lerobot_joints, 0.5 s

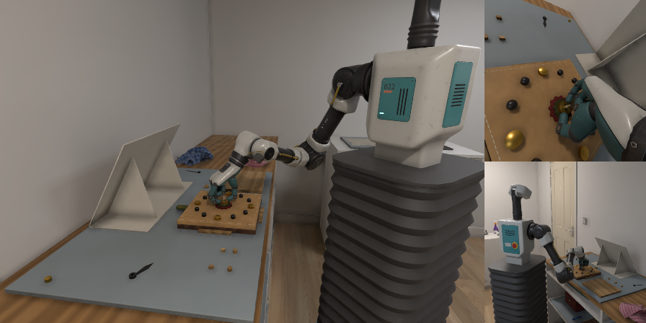R joints -7 31 121 20 -74 20, 409 -340 48, 0 0 -100, 100 -7 0, 11, tips 17 28 106, 17 65 108, 7 44 64, -9 41 58, -21 41 52. Torso joints 391. Base. Camera 775 398 434, -49 -82 -28, -86 51 0
{"j1.pos": -7.2, "j2.pos": 31.4, "j3.pos": 121.2, "j4.pos": 20.2, "j5.pos": -73.6, "j6.pos": 20.4, "grip.pos": 12, "thumb_x.pos": 16.6, "thumb_y.pos": 28.1, "thumb_z.pos": 106.2, "index_x.pos": 17.5, "index_y.pos": 64.9, "index_z.pos": 107.7, "middle_x.pos": 6.6, "middle_y.pos": 43.7, "middle_z.pos": 64.3, "ring_x.pos": -9.4, "ring_y.pos": 40.6, "ring_z.pos": 57.7, "little_x.pos": -21.4, "little_y.pos": 41.2, "little_z.pos": 52.1, "t1.pos": 390.7, "forward.pos": 0.0, "left.pos": 0.0, "turn_left.pos": 0.0}

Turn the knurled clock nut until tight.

{"j1.pos": 6.0, "j2.pos": 3.8, "j3.pos": 108.6, "j4.pos": -29.2, "j5.pos": -95.6, "j6.pos": 56.8, "grip.pos": 0, "thumb_x.pos": 17.2, "thumb_y.pos": 31.3, "thumb_z.pos": 104.5, "index_x.pos": 18.4, "index_y.pos": 59.0, "index_z.pos": 105.4, "middle_x.pos": 6.6, "middle_y.pos": 44.7, "middle_z.pos": 62.3, "ring_x.pos": -10.4, "ring_y.pos": 41.6, "ring_z.pos": 56.7, "little_x.pos": -21.2, "little_y.pos": 41.5, "little_z.pos": 52.0, "t1.pos": 390.7, "forward.pos": 0.0, "left.pos": 0.1, "turn_left.pos": 0.0}
